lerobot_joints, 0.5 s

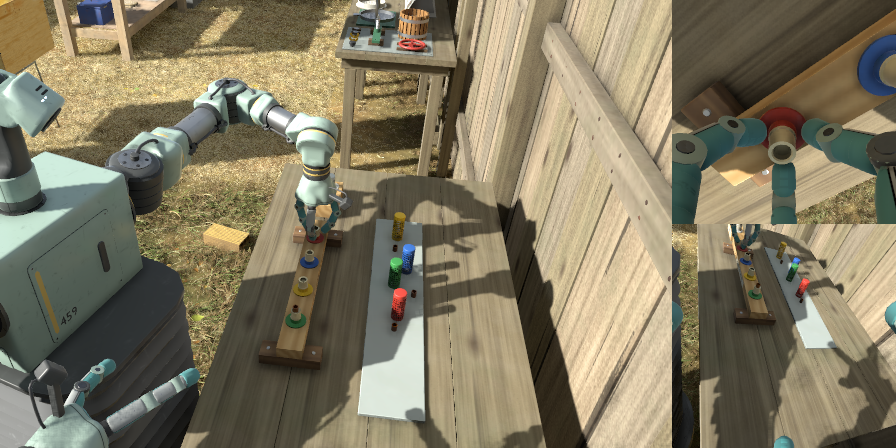R joints 40 52 -1 130 -89 90 -125, 362 -162 280, 15 92 -35, 97 -20 -12, 142, tips 0 -82 147, 71 41 147, -71 41 147. L joints 79 98 -76 122 -124 111 -91, 291 495 78, 0 0 -100, 19 -98 0, 29, tips 0 23 146, 19 -11 147, -19 -11 147. Torso joints 353. Base. Camera 711 -477 877, -29 75 -59, 92 38 4
{"right_j1.pos": 39.6, "right_j2.pos": 52.5, "right_j3.pos": -0.5, "right_j4.pos": 130.3, "right_j5.pos": -88.5, "right_j6.pos": 89.7, "right_j7.pos": -124.6, "right_grip.pos": 100, "right_thumb_x.pos": 0.0, "right_thumb_y.pos": -81.8, "right_thumb_z.pos": 146.7, "right_index_x.pos": 70.7, "right_index_y.pos": 40.8, "right_index_z.pos": 146.7, "right_middle_x.pos": -70.7, "right_middle_y.pos": 40.8, "right_middle_z.pos": 146.7, "left_j1.pos": 78.9, "left_j2.pos": 97.7, "left_j3.pos": -76.4, "left_j4.pos": 121.8, "left_j5.pos": -123.5, "left_j6.pos": 111.2, "left_j7.pos": -90.8, "left_grip.pos": 20, "left_thumb_x.pos": 0.0, "left_thumb_y.pos": 22.8, "left_thumb_z.pos": 146.4, "left_index_x.pos": 19.4, "left_index_y.pos": -11.4, "left_index_z.pos": 146.9, "left_middle_x.pos": -19.2, "left_middle_y.pos": -11.3, "left_middle_z.pos": 146.7, "t1.pos": 352.8, "forward.pos": 0.0, "left.pos": 0.0, "turn_left.pos": 0.0}

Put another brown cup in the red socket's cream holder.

{"right_j1.pos": 39.7, "right_j2.pos": 52.4, "right_j3.pos": -0.7, "right_j4.pos": 130.2, "right_j5.pos": -88.6, "right_j6.pos": 89.7, "right_j7.pos": -124.6, "right_grip.pos": 100, "right_thumb_x.pos": 0.0, "right_thumb_y.pos": -81.8, "right_thumb_z.pos": 146.7, "right_index_x.pos": 70.7, "right_index_y.pos": 40.8, "right_index_z.pos": 146.8, "right_middle_x.pos": -70.7, "right_middle_y.pos": 40.8, "right_middle_z.pos": 146.8, "left_j1.pos": 78.6, "left_j2.pos": 90.0, "left_j3.pos": -69.4, "left_j4.pos": 108.6, "left_j5.pos": -129.1, "left_j6.pos": 122.0, "left_j7.pos": -102.2, "left_grip.pos": 9, "left_thumb_x.pos": 0.0, "left_thumb_y.pos": 14.7, "left_thumb_z.pos": 144.0, "left_index_x.pos": 8.7, "left_index_y.pos": -4.8, "left_index_z.pos": 142.4, "left_middle_x.pos": -9.5, "left_middle_y.pos": -5.7, "left_middle_z.pos": 142.2, "t1.pos": 352.8, "forward.pos": 0.1, "left.pos": -0.1, "turn_left.pos": 0.0}
